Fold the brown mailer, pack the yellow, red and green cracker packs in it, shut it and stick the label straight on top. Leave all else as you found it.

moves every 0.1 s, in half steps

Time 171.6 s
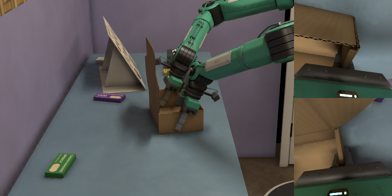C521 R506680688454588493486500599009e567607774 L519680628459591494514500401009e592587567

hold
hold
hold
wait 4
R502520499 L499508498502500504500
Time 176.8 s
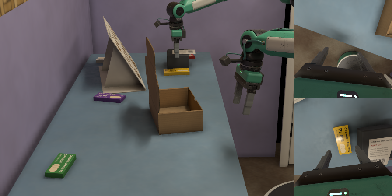C521 R528660797500600500499500600071e613585831 L568649593483599497485501599086e638583526

hold
hold
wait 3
R504496498
L504498498
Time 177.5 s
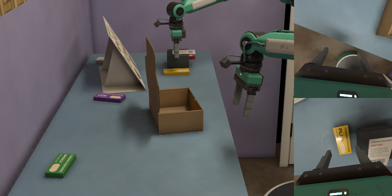C521 R528660797500600500499500600071e613585831 L568650593483599497484500599086e638583526

hold
R503496501
hold
R502500499
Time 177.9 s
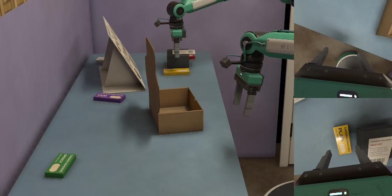C521 R528660797500600500499500600071e614585831 L568649593483599497484500599086e639583526

R500516500
R501534502
R501548502
R502554499
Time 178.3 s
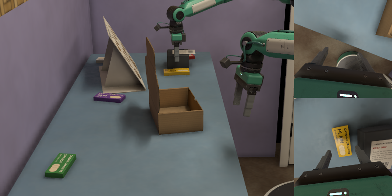C521 R528665798500600500499500600071e613587831 L568649593483599497484500599086e639583526

R502558499
R502556499
R502550499
R503540501500500500500
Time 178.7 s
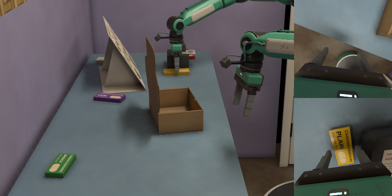C521 R528679798500600500499500600071e610590829 L568649593483599497484500599086e639583526

R503522501
hold
hold
R502496499500500500482
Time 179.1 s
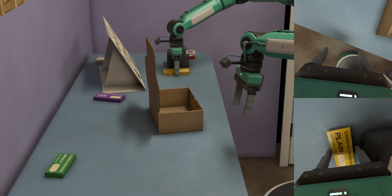C521 R528682798500600500499500600071e610592828 L568649593483599497484500599086e639583526

hold
hold
hold
hold
hold
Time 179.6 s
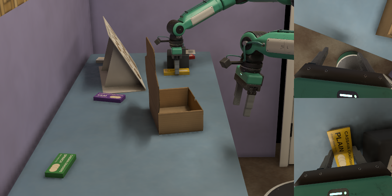C521 R528682798500600500499500600056e609592828 L568649593483599497484500599086e639583526

R502474499500498500500
R502446499500494500500
R502416499501492502500
R503400496500490500500e514470510
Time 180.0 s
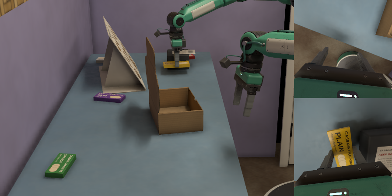C521 R528670798499600500495500600056e612589830 L568649593483599497484500599086e639583526

R502392486500486500500e505472504
R500396473500482500500e498476501
R498418445500476500500
R498442418500468500500
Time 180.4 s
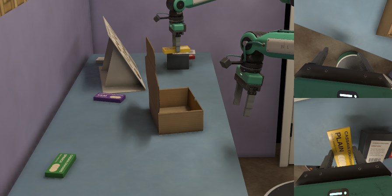C521 R527651789499600500480500598056e612584831 L568649593483599497484500599086e639583526

R497466400500464500500
R496486394500464500500
R496496389500464500500
R498498388500466500500e438500458
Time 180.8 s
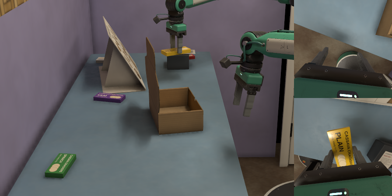C521 R526648767500600500455500589056e602585825 L568650593483599497484500599086e639583526

R497498391499466498500
R497496391500464500500
R497498391500464500500
R497500391500466500500
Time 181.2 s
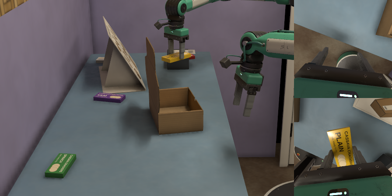C521 R525648747500600500436500577056e590585815 L568649593483599497484500599086e639583526

R497498391498466501500e436502434
R497498391498466501500 Le495494503
R498496393500466500500
R497496391500464500500
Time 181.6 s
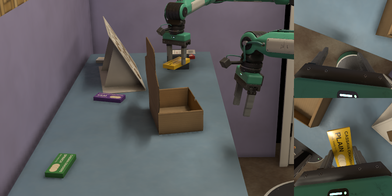C521 R524648721500600500417500556056e577585801 L568650593483599497484500599086e639582526

R497500391500464500500
R497498391498464501500
R496498392498464501500
R496498392498466501500
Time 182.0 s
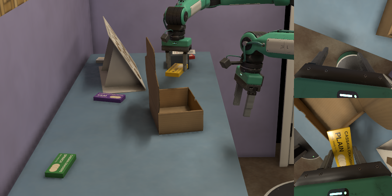C521 R523648698500600500405500532056e567587784 L568650593483599497484500599086e639583526

R498498393500466500500e464502404
R498498393500464500500e467496402
R497498391498464501500
R496500394498466501500
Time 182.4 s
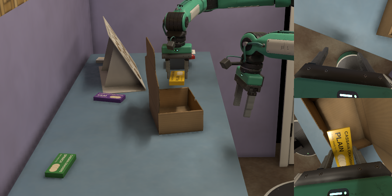C521 R522648675501600500400501507056e560587764 L568650593483599497484500599086e639583526

R497502398498466501500
R499518411500468500500
R501534445500478500500
R500542482498490501500e501518477
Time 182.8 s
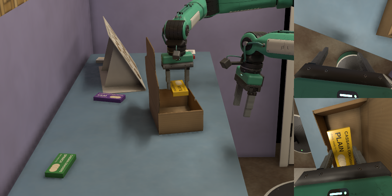C521 R522654659501600500401501488056e558590746 L568650592483599497484500599086e639583526

R500528504
R501508506
R504498503501500502500
R503498501
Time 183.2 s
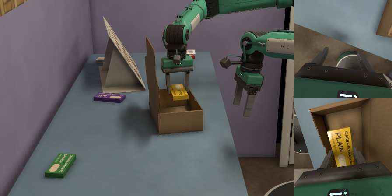C521 R522656659500600500401500487056e558591746 L568650593483599497484500599086e639583526

R501500502
R500518504
R499540507500498500500
R501566506
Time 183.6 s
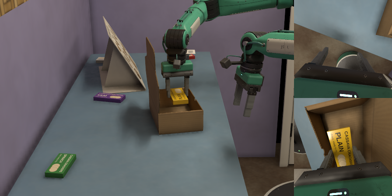C521 R521662660500600500401500486056e558593745 L568650593483599497484500599086e639583526

R502582504 L501498502
R503580501
R501568502e507532487
R501546502
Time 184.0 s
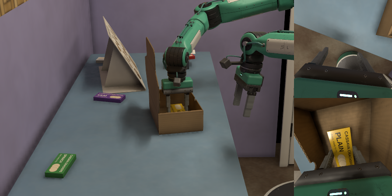C521 R521678660500600500401500486056e560602743 L568650593483599497484500599086e639583526

R504530503498500501517
R503512501
hold
R501498502
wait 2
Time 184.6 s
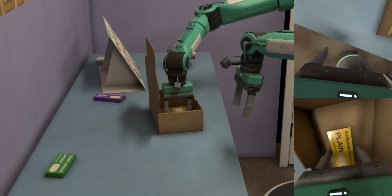C521 R521681660500600500401500486073e560604743 L568650593483599497484500599086e639583526

hold
hold
R503498505
hold
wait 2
